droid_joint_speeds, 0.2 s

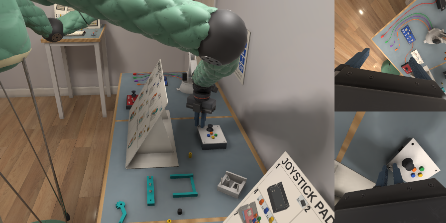R joints 63 58 -101 97 -111 59 -148, 677 -402 848, 0 0 -100, 25 -97 0, 15. L joints 44 18 -24 82 32 -116 22, 906 236 1119, 2 1 -100, 0 -100 -1, 110. Torso joints 934. Base. Camera -167 -1056 1503, 61 62 -49, 71 -70 0

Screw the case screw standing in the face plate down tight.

[0.00, 0.00, 0.00, 0.00, 0.00, -0.01, -0.02, 0.86, 0.00, 0.00, 0.00, 0.00, 0.00, 0.00, 0.00, 0.00, 0.000, 0.000, 0.000, 0.00]
